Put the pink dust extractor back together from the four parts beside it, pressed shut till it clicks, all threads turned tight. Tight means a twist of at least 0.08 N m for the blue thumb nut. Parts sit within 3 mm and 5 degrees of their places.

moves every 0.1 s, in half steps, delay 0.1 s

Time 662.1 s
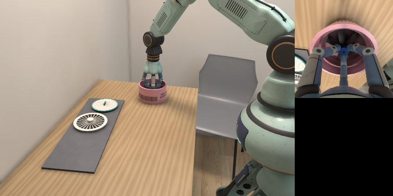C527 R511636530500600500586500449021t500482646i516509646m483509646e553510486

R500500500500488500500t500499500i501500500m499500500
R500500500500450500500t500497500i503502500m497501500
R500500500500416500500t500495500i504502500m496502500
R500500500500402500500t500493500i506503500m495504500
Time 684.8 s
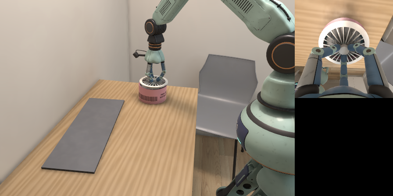C527 R512623529500600500562500579022t500481646i517510646m484509646e557501482

R496508501
R494504502
R492502501
R496504499
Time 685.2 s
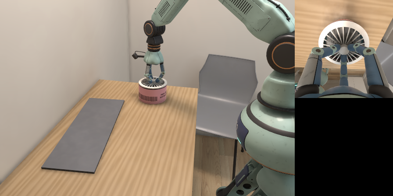C527 R511624529500600500562500579022t500481646i517510646m484509646e556503483

R500506500
R500510500
R502512499
R502514499
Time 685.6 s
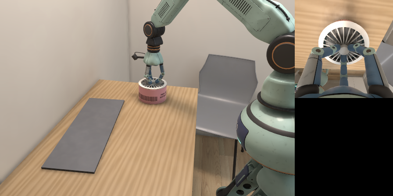C527 R511625529499600501562500579022t500481646i516510646m484509646e556503483

R502518499
R500522500t500510495i487492493m514493493
R500528500t500512495i485491492m516491492
R500528500t500514494i483489491m518490491
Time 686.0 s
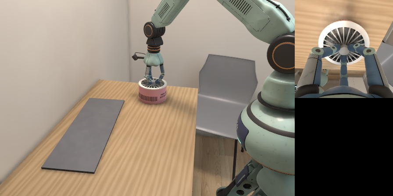C527 R511626529499600501562500579022t500481645i516510645m484509645e555503483

R500528500t500515493i481488489m520489489
hold
Rt500516493
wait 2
R500518500
R500510500499500498500
R500502500
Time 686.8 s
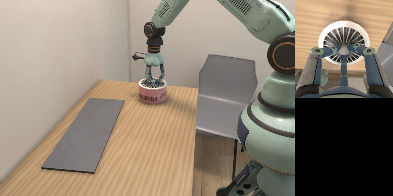C527 R511626529499600500562500579021t500482645i516510645m484509645e556503483

R500496500
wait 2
Rt500511495i485491492m515491492
R500500500t500504499i495497498m505497498
R500494500t500499500i501500500m499500500
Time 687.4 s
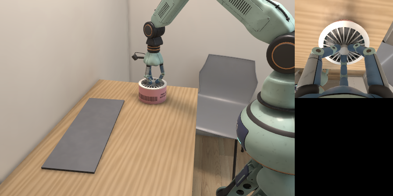C527 R511625529500600500562500579022t500482646i516510645m484509645e556503483

R500484500t500497500i503502500m497502500
R500468500t500495499i504502499m496502499
R503454497t500490500i508504500m492505500
R511440490499500498500m493504501
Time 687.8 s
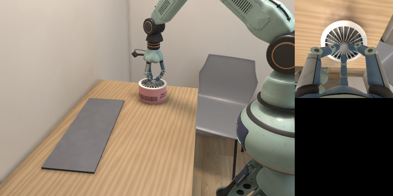C527 R511619529500600500562500579032t500476646i521512645m479512645e557499481

R519432481i505502501
R522436478i502501501
R524450477
R520466483
